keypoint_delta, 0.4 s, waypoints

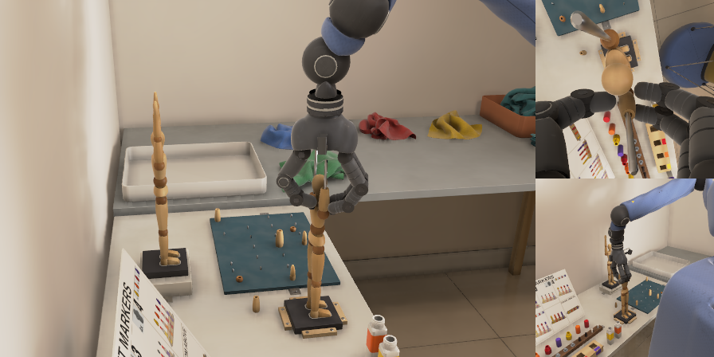R 105 458 960, 3 100 4, 99 -3 -16, 20, tips 0 -22 158, 15 20 160, -15 20 160. Camera 709, 1 39 92, 100 -2 0

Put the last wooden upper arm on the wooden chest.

R499484500496501501505500499t500500500i500501500m500501500
